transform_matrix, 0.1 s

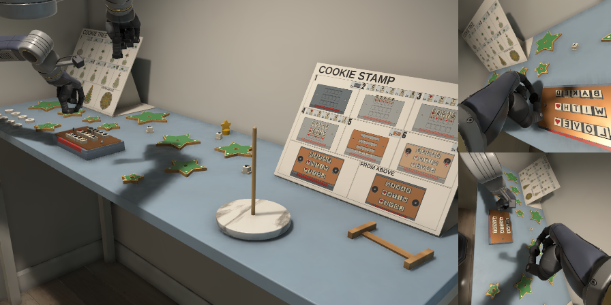R 453 -249 277, 0 0 -100, 58 82 0, 11, tips 18 28 107, 18 64 108, 6 45 63, -10 43 56, -22 42 51. L 451 23 88, 0 0 -100, -84 -54 0, 11, tips 19 -28 107, 18 -64 108, 6 -45 62, -10 -43 56, -22 -42 50. Base. Camera -175 -1306 473, 64 68 -34, 73 -69 0
right matrix: -0.817 0.577 0.000 0.453 0.577 0.817 0.003 -0.249 0.001 0.002 -1.000 0.277; gripper: 0.011; thumb: 0.018 0.028 0.107; index: 0.018 0.064 0.108; middle: 0.006 0.045 0.063; ring: -0.010 0.043 0.056; little: -0.022 0.042 0.051
left matrix: 0.541 -0.841 0.004 0.451 -0.841 -0.541 -0.001 0.023 0.003 -0.003 -1.000 0.088; gripper: 0.011; thumb: 0.019 -0.028 0.107; index: 0.018 -0.064 0.108; middle: 0.006 -0.045 0.062; ring: -0.010 -0.043 0.056; little: -0.022 -0.042 0.050
base: 0.000 0.000 0.000

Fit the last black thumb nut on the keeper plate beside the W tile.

right gripper: 0.000; thumb: 0.018 0.037 0.103; index: 0.019 0.053 0.103; little: -0.022 0.042 0.050
left matrix: 0.541 -0.841 0.004 0.450 -0.841 -0.541 0.000 0.024 0.003 -0.004 -1.000 0.078; gripper: 0.000; thumb: 0.019 -0.036 0.103; index: 0.020 -0.054 0.103
